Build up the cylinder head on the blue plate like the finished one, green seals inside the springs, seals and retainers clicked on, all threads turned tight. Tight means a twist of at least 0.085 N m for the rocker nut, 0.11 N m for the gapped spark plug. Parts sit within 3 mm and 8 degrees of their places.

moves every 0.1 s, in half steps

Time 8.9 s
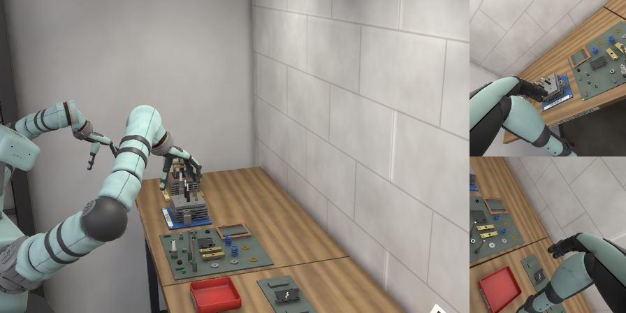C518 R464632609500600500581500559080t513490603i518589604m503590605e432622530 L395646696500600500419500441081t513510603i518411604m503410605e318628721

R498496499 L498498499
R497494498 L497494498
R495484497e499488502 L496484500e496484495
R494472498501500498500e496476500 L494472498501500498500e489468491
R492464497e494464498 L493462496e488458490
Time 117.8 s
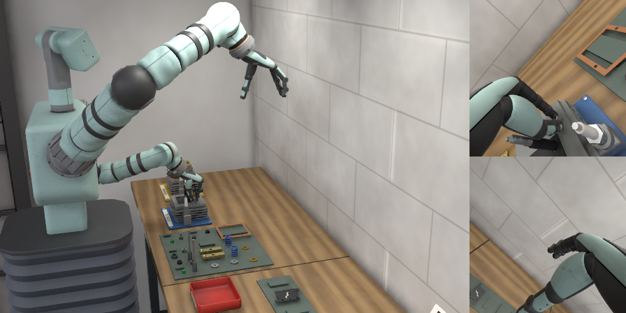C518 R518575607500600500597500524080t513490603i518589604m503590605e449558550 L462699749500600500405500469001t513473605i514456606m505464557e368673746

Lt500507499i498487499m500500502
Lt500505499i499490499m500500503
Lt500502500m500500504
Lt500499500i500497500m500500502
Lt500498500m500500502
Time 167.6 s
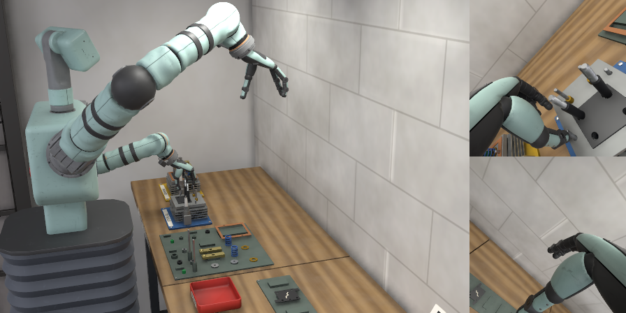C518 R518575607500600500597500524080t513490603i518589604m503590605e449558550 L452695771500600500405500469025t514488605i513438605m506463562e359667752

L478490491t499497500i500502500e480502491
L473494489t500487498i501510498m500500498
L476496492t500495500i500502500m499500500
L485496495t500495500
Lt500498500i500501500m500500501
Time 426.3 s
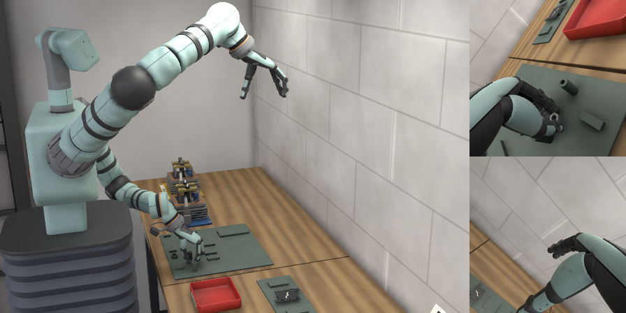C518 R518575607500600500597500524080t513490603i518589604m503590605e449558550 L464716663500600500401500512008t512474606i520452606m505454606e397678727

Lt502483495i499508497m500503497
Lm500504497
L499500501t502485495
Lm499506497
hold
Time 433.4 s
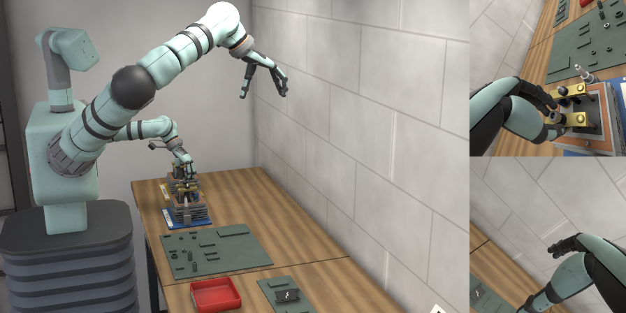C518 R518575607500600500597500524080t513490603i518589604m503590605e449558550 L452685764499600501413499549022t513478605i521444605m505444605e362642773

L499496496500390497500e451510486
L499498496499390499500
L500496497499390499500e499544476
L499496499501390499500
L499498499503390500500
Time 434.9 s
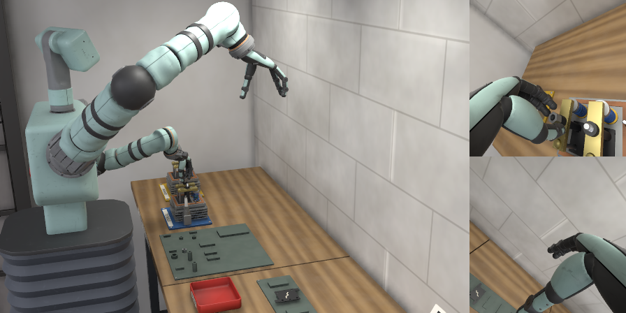C518 R518575607500600500597500524080t513490603i518589604m503590605e449558550 L452684764500600500458500409022t513478605i520444605m505444605e372665757

L497498500t500497500i500502500m500503500
Lt500494500i500504500m500505500
Li500504500m500505500
Lt500495500i500505500m500505500
Lt500499500i500505500m500505500
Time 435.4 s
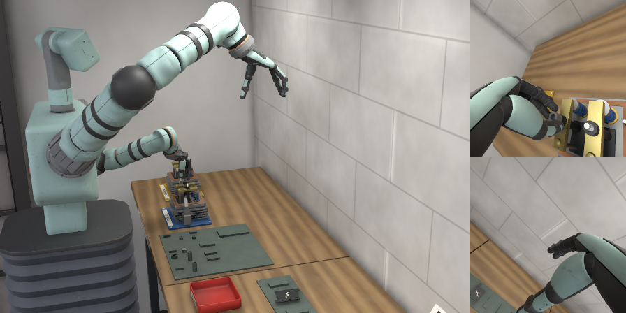C518 R518575607500600500597500524080t513490603i518589604m503590605e449558550 L452685764500600500458500409011t513473605i520449605m505450605e372665757

Li500505500m500505500
Li499500500m500505500
Lt500495499i499502499m500502499
Lt501488496i499504498m500503497
Lt501487496i499505498
L497498500500508500500t501487496i499505499m500504498
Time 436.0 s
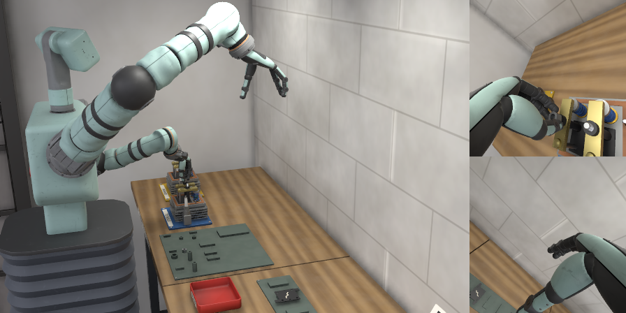C518 R518575607500600500597500524080t513490603i518589604m503590605e449558550 L452685764500600500457500410008t513472604i520450605m505452605e372665757

L499498501500546500500t501487496i499506498m500505498
L499498501500588500500i499507498
L497496500499606499500t501485495i499508497m500506497
L497496500499610499500t501483494m499507497
L499498499500612500500i498509497e464432531
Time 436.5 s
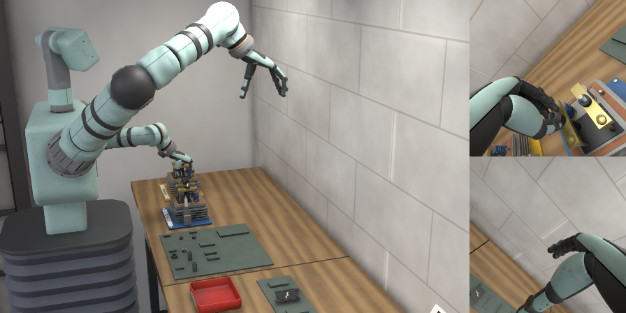C518 R518575607500600500597500524080t513490603i518589604m503590605e449558550 L452685764499600500404499474006t513470604i521450605m505453605e357647770

L499496499501612499500
L500496500500610497500t501484494e511458523
L500496500499610499500
L500494500499610499500e556502510
L500494497499610499500
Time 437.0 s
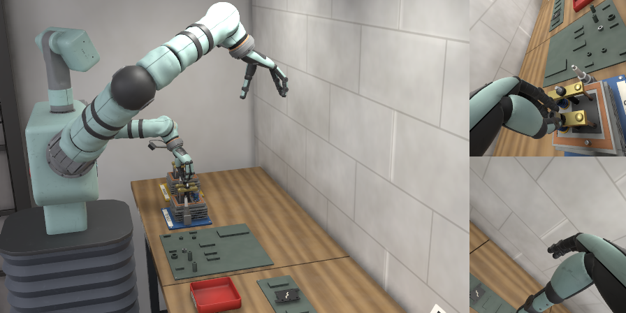C518 R518575607500600500597500524080t513490603i518589604m503590605e449558550 L452685764500600500429500570005t514469604i521450605m504453605e363639775

L500494497499610499500
L499494496500610500500
L499494496500610500500t500486494i497510496
L499494496500610500500t500489496i498508497m500505497
L496494496503610500500t500496499i500503499m500502499
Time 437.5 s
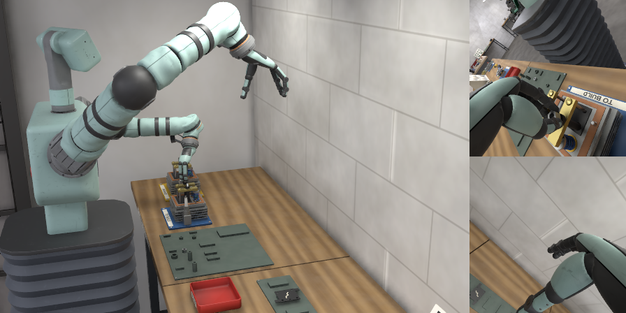C518 R518575607500600500597500524080t513490603i518589604m503590605e449558550 L452685764500600499525501597005t514470604i520451605m504453605e387637775

L497494497503596500500t501500500i501499500m500499500
L497494497501518501500t500501500i500498500m500498500
L496496498500434500500t500501500i500498500m500498500e457516504
L494496500500398500500t500501500i500497500m500497500
L494496500500390500500t500504499i500495500m500493500
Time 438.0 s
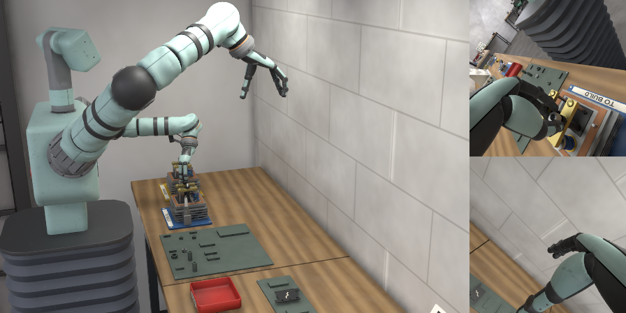C518 R518575607500600500597500524080t513490603i518589604m503590605e449558549 L452685764499600500499500600012t513474605i521447605m504450605e386637775

L497498500500390500500t500505499m501493500e409516500
L500498500500390500500i499497500
L501498499501390499500t499502500i499499500
L500496497500388497500e417494493
L499496499500388497500
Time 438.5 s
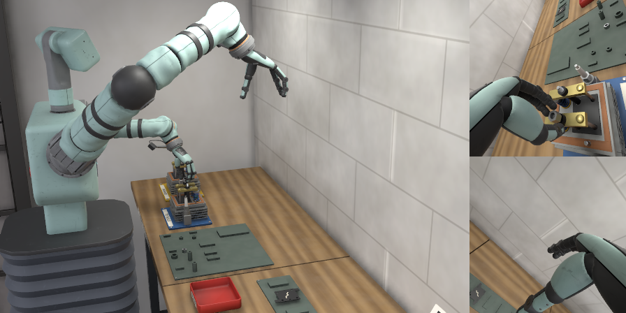C518 R518575607500600500597500524080t513490603i518589604m503590605e449558550 L452685764499600501413499549021t513478604i520444606m505444605e362638775

L497496497500390497500e454496492
L497498497499392499500
L500498497499390499500e498546480
L501496499501390499500
L501494499501388499500e545572469
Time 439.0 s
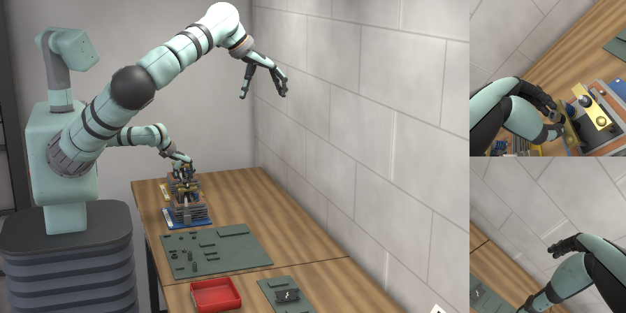C518 R518575607500600500597500524080t513490603i518589604m503590605e449558550 L451685764499600499414499449021t513478604i520444606m505444605e358644771

L500494500501388499500
L499496499503398500500
L500496497503436500500
hold
L497496497503496500500
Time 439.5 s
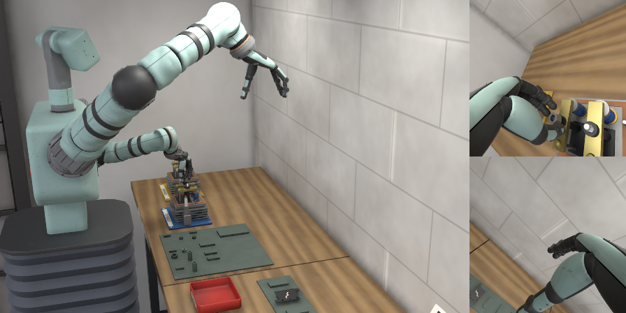C518 R518575607500600500597500524080t513490603i518589604m503590605e449558550 L452685764500600500458500409021t513478604i520444606m505444605e371659763

hold
hold
Lt500498501i500503500m500503500
L500498500t500496501i500506500m500505500
Lt500495500
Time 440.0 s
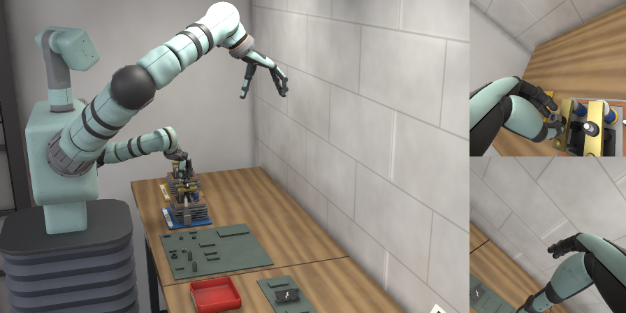C518 R518575607500600500597500524080t513490603i518589604m503590605e449558550 L452685764500600500458501409016t513475605i520447606m505447605e372659762

Lt500494500i500506500m500505500
Lt500494500i500506500m500505500
Lt500500499i500506500m501505500
Lt500498499i500502499m500501499
Lt501491497i499505498m500503498
Lt501484495i498507497m499505497
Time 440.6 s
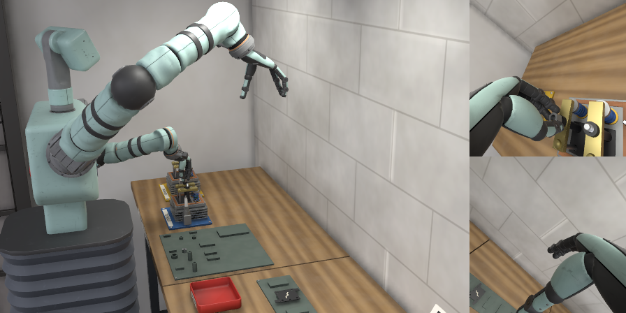C518 R518575607500600500597500524080t513490603i518589604m503590605e449558550 L452685764500600500458501409009t513473605i521452606m505451605e372659762

Lt502479493i498509497m500507497
L497496500500508500500i498509496
L497496500500546500500t502482493
L499498501500586500500m499508496
L497498503500606500500e429422542
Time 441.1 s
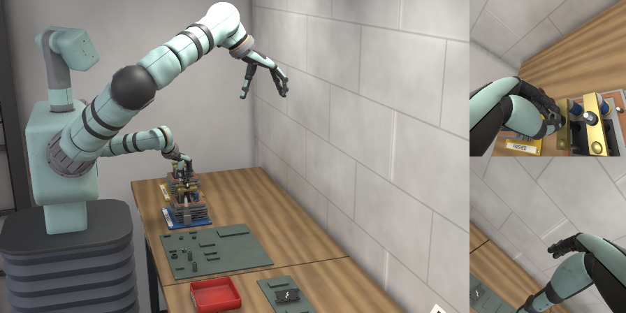C518 R518575607500600500597500524080t513490603i518589604m503590605e449558550 L452685764500600500430500429006t512471604i521453605m505452605e364651768

L497496500500612500500
L497496500500612500500
L500496500499610499500e489434527
L500494500499610499500
L500494500500608497500e534490509
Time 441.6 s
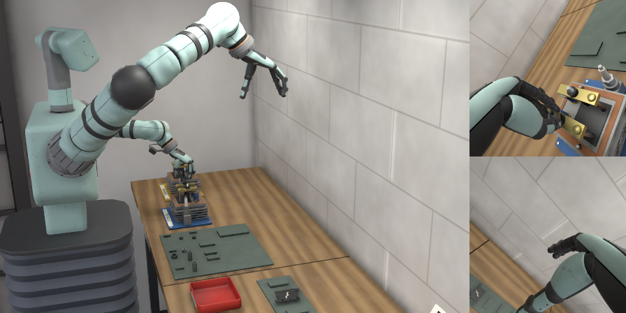C518 R518575607500600500597500524080t513490603i518589604m503590605e449558550 L451685764499600500403499526005t513469604i521452605m504452604e358633776

L500494500500608497500
L499494499499610499500
L500494497500612500500
L500494497500612500500
L499494496500610500500
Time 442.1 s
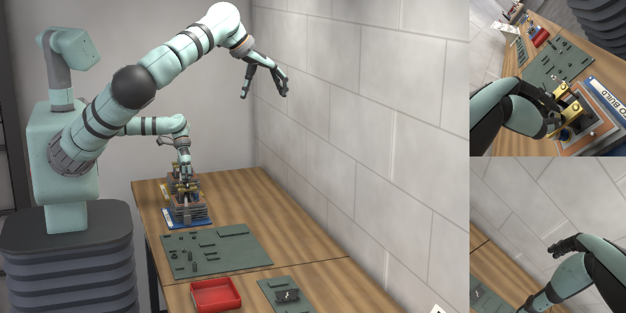C518 R518575608500600500597500524080t513490603i518589604m503590605e449558550 L452685765500600500473500596005t514469604i521451605m504453604e377636777

L497494494501610499500t500488496i498507498m500505498
L496494496501612499500t500496499i499502499m500502499
L497494497500596500500t501500500i500499500m500499500
L497494497501518501500t501501500i500498500m500498500
L497496497501434501500t500501500i500498500m500498500e457516504
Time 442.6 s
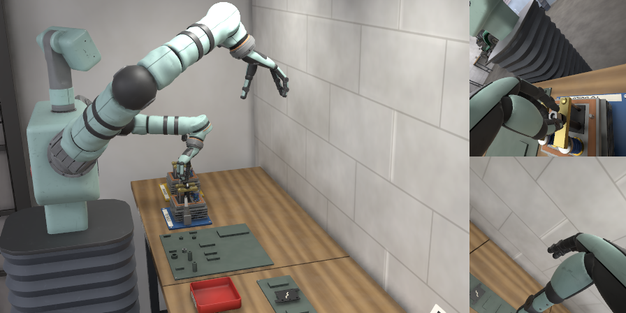C518 R519575607500600500597500524080t513490603i518589604m503590605e449558549 L452685764500600500546500589008t514472604i521450606m504452605e394634775

L496496498500398500500t500502500i500498500m500497500
L496496501500392500500t500504499i500494500m500495500
L497496500500390500500t500505500i499495500m501495501
L499498499499388499500m501496501
L499498499500390497500t500502500m501497500e411494499
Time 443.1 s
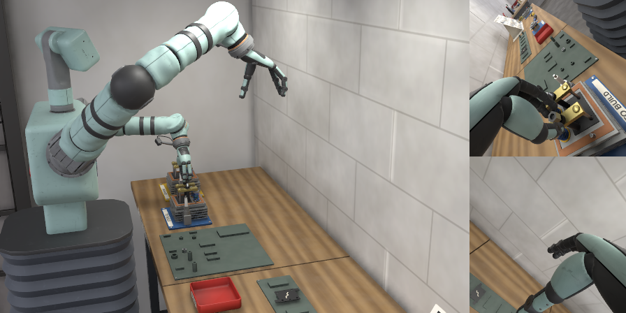C518 R518575607500600500597500524080t513490603i518589604m503590605e449558550 L452685764499600500449500586020t513477604i521444605m504446605e371635777

L499496499501390499500m501498500
L499496499500388500500e439474500
L499498496499390499500
L499498496500392497500e476516489
L499496496500392497500
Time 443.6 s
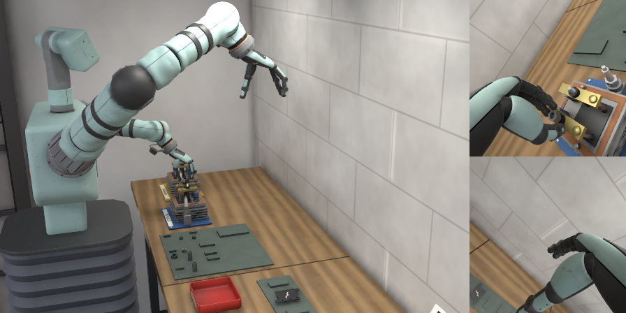C518 R518575607500600500597500524080t513490603i518589604m503590605e449558550 L451685764499600500400498499021t513478604i520444605m505444605e357633776

L500496497500390497500
L500496500501388499500
L500496500503388500500e566584465
L501496499503398500500
L500494497503436500500
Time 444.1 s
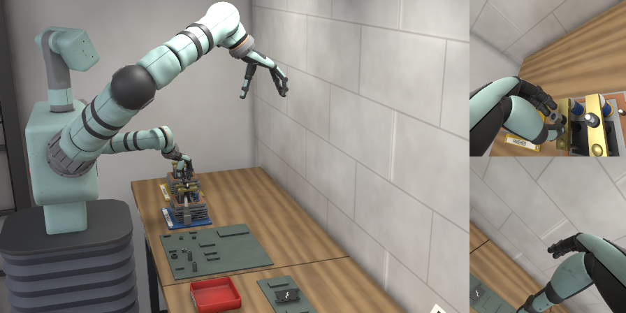C518 R518575607500600500597500524080t513490603i518589604m503590605e449558550 L452685764501600499449500414021t513478604i520444605m505444605e369652768

hold
hold
hold
hold
hold
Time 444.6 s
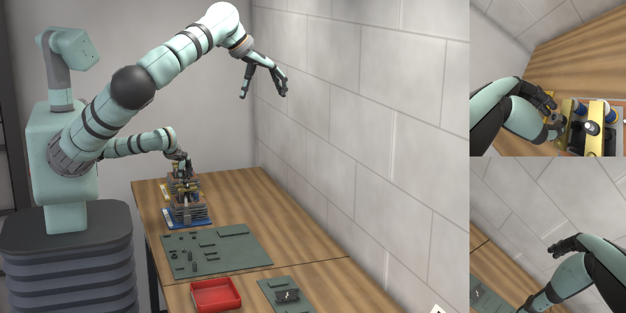C518 R518575607500600500597500524080t513490603i518589604m503590605e449558550 L452684764500600500457500410021t513478604i520444605m505444605e371655766

hold
L500500497t500498500i500503500m500503500
L499500499t500496500i500506500m500505500
Lm500505500
Lt499497501i500506500m500505500
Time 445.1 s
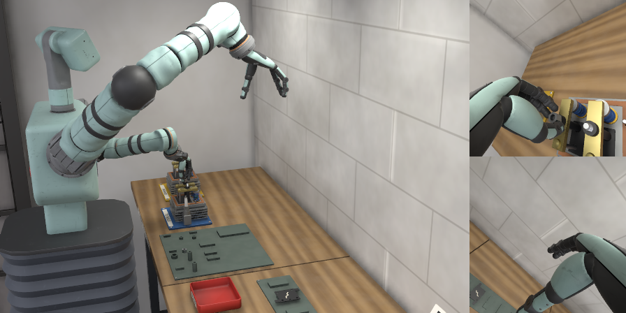C518 R518575607500600500597500524080t513490603i518589604m503590605e449558550 L452685764500600500457500410014t513475604i520449606m505448605e371655766

Lt499497501i500506500m500505500
Lt500496500i500503500m500505500
Lt500498500i499501499m500505500
Lt500494498i499505498m500502499
Lt501488496i498508497m500504497
Lt501485495i498510497m500505496
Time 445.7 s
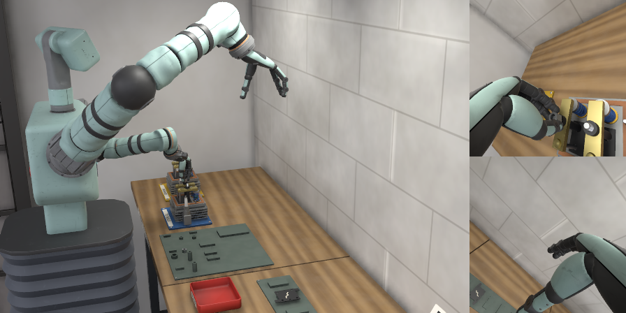C518 R518575607500600500597500524080t513490603i518589604m503590605e449558550 L452685764500600500457500410007t513472605i521452606m505453605e371655766

L499496499500506500500i498509497
L499496499500546500500t501487496
L497496500500588500500
L497496500500606500500t502486495
L496496498500610500500t503484495i497509497m499507497
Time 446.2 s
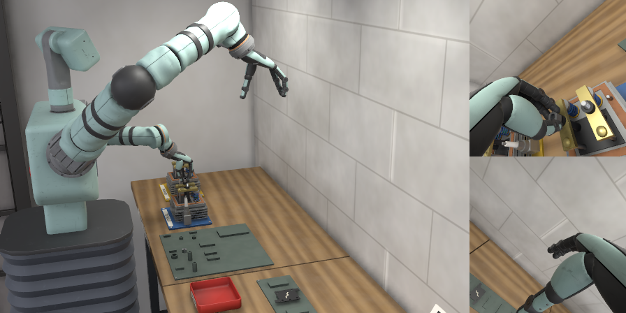C518 R518575607500600500597500524080t513490603i518589604m503590605e449558550 L452685764499600500411499454007t512471604i521452606m506452605e361642773

L497498497499612499500t503483494i497510497
L499498499499612499500i497511496m499509496e494430522
L499496501501608499500
L499496501501606499500i497512495e531498507
L500494500499610499500
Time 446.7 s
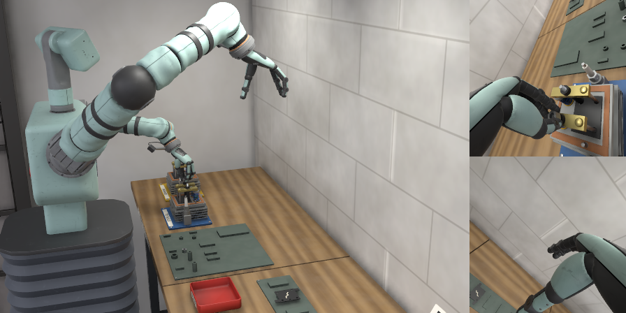C518 R518575607500600500597500524080t513490603i518589604m503590605e449558550 L452685764499600501415499553005t514470604i521452606m504453605e360628778

L499494499499612499500
L499494499499612499500
L499494499500610500500
L497494497500610500500
L497494497500612500500t500488496i498509497m500506497
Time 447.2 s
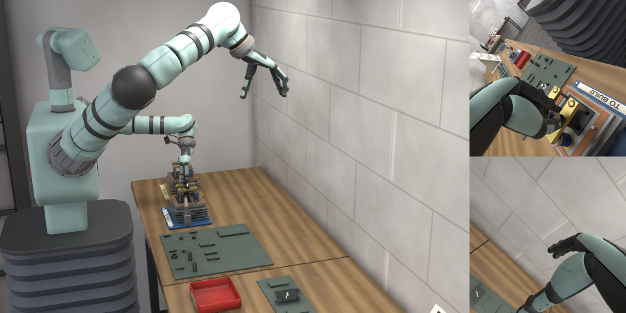C518 R518575607500600500597500524080t513490603i518589604m503590605e449558550 L452685764500600500504500600005t513470604i521452606m504453605e382634777

L497494497500612500500t500496499i499503499m500502499
L497494497503594500500t501500500i500499500m500499500
L497494497503516500500t501501500i500498500
L496496498500434500500t501502500i500498500m500498500
L494496500500398500500i500498500m500497500
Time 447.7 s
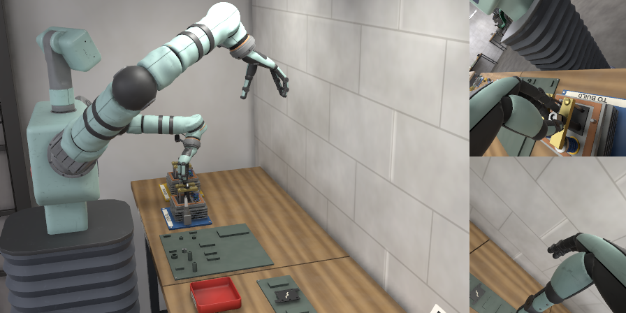C518 R518575607500600500597500524080t513490603i518589604m503590605e449558550 L452685764500600500520500598011t513473605i521449606m504451605e390633776

L496496501500390500500t500505500i499493500m500494500e412510509
L500498500499388499500t500506499i499494499m501493499
L501498499499388499500t500504500m501495500
L500496500500388500500t500501500
L499496499500388500500
